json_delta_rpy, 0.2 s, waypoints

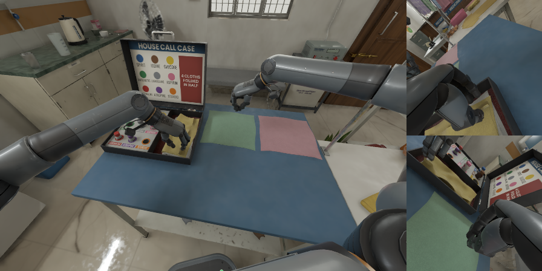R 634 -277 132, 16 -6 -99, 48 88 3, 0, tips 17 42 123, 24 53 125, 6 50 124, -13 41 61. L 527 6 66, 2 -8 -100, 27 96 -7, 21, tips 15 -27 123, 25 -66 125, 6 -64 125, -13 -40 67. Base. Head -11 46. Camera 129 -16 519, 68 -14 -72, -20 -98 0

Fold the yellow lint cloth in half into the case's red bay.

{"right": {"thumb": {"thumb_x": 0.7, "thumb_y": 2.7, "thumb_z": -0.9}, "index": {"index_x": -0.2, "index_y": -2.7, "index_z": -0.7}, "middle": {"middle_x": 0.0, "middle_y": 0.1, "middle_z": -0.4}, "ring": {"ring_x": -0.3, "ring_y": 0.0, "ring_z": 0.1}}, "left": {"position": {"x": -0.8, "y": 0.1, "z": -13.2}, "grip": 0.23, "thumb": {"thumb_x": 0.3, "thumb_y": 0.2, "thumb_z": 0.0}, "index": {"index_x": 0.3, "index_y": -0.3, "index_z": -0.1}, "middle": {"middle_x": 0.0, "middle_y": -0.5, "middle_z": 0.2}, "ring": {"ring_x": -0.1, "ring_y": 0.0, "ring_z": 0.2}}}
